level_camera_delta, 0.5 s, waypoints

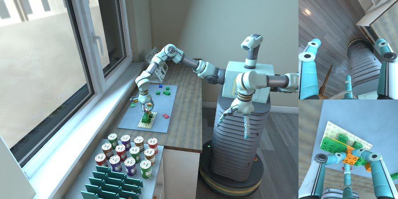R -71 741 1091, 2 99 10, 29 -10 95, 23, tips 0 -14 142, 20 7 145, -21 9 145. L 396 601 712, 0 100 0, -90 0 45, 142, tips 0 82 147, 71 -41 147, -71 -41 147. Base. Camera 841, -4 51 86, 100 7 0

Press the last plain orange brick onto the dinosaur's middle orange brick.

R500511501500500500485t500509495i470492483m530491483 L500500500 B500500500
